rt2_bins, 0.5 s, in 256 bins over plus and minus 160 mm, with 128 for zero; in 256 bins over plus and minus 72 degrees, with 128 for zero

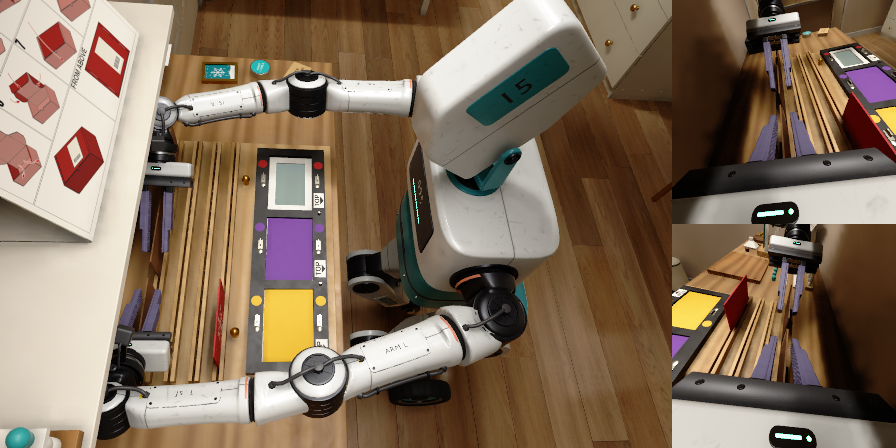R 652 50 105, 2 85 -53, 100 1 6, 26. L 652 159 106, 4 -85 -53, -100 -1 -5, 24. Base. Camera 400 493 1018, -10 -48 -87, -99 3 10

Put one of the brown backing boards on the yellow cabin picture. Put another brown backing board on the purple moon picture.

0 128 128 128 128 128 128 250 128 128 128 128 128 128 255 128 128 128
